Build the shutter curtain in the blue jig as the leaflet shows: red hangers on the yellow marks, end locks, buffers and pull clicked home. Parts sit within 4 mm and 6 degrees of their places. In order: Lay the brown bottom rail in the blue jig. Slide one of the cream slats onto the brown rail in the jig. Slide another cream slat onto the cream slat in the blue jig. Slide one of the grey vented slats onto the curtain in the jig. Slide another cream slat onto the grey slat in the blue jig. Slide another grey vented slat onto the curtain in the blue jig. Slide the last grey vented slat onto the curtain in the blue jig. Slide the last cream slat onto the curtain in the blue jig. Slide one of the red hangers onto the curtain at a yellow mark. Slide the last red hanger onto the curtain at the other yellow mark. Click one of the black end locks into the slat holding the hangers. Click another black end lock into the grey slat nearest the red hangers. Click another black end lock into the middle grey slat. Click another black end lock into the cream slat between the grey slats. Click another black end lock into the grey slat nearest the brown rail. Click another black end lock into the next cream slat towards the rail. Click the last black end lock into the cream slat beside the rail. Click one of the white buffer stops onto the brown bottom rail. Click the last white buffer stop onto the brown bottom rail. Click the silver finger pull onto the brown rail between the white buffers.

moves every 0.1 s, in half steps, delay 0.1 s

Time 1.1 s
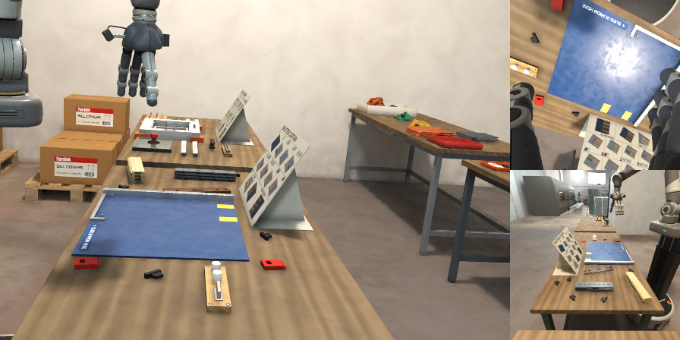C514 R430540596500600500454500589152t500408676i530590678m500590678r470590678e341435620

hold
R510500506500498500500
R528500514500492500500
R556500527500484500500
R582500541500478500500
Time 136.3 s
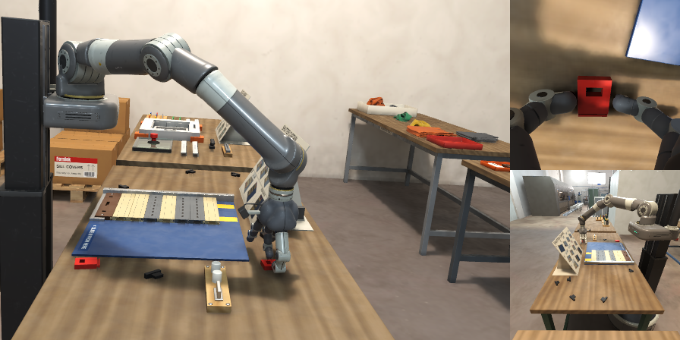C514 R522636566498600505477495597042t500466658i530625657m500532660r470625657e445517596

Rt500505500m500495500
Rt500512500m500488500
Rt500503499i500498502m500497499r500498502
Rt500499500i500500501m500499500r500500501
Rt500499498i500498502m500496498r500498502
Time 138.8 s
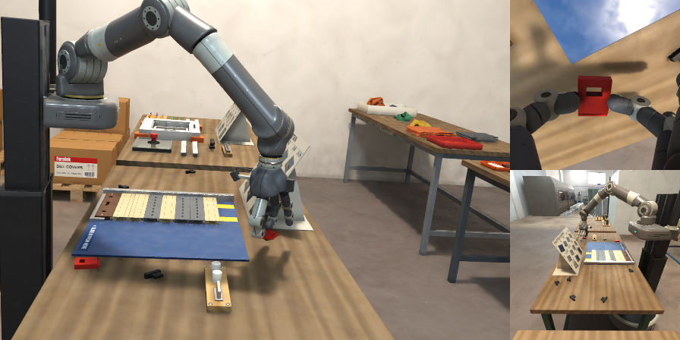C514 R516620579503600504546495589032t500470658i530607671m500525660r470606671e442489605

R469498555502590501500
R469500557500592502500
R468500560500592502500
R470498559500592500500
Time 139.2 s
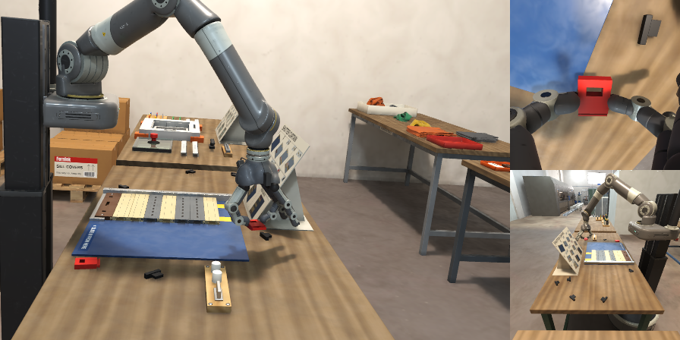C514 R509619591505600502593495537032t500470658i530607671m500525660r470606671e444478618

R469498557500592502500
R470500559500592502500
R471504559500592502500
R470506559500594502500
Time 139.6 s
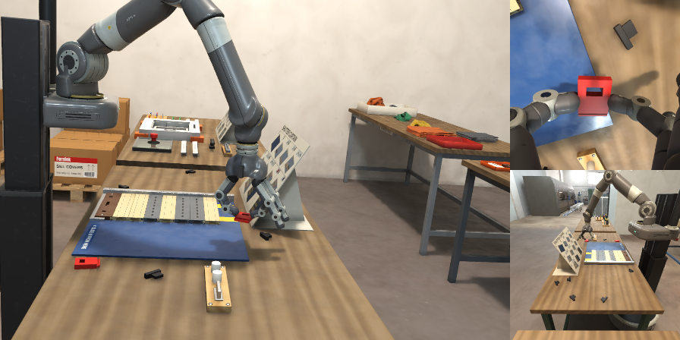C514 R502619604505600499594495465032t500470658i530607671m500525660r470606671e447471634

R469514557500594502500
R471522557498592500500
R473532550498580500500
R479538540500564500500
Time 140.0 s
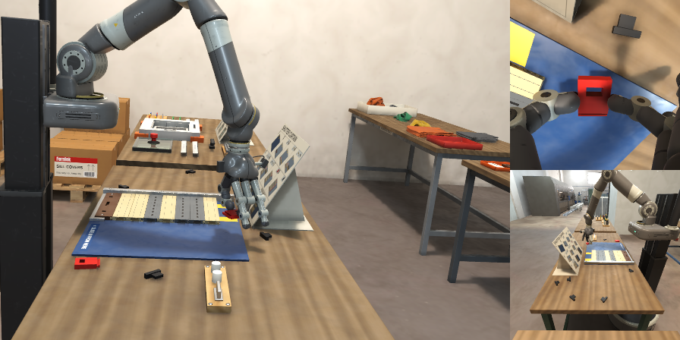C514 R495622617502600496546496411032t500470658i530607671m500525660r470606671e450470651

R485544529500540502500
R493546520500520500500
R496536517
R496522517
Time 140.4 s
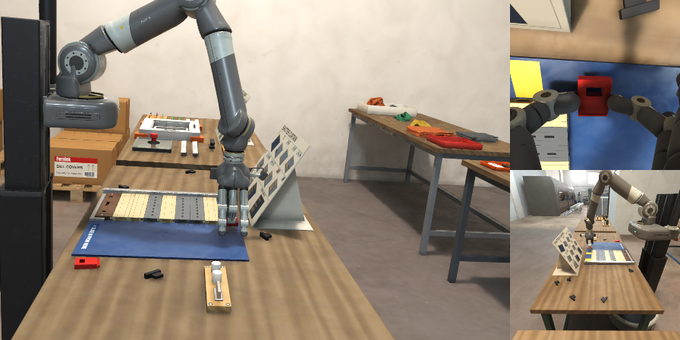C514 R492632624500600495513495401032t500470658i530607671m500525660r470606671e455476658

R499510511500500500500
hold
R500500500
hold
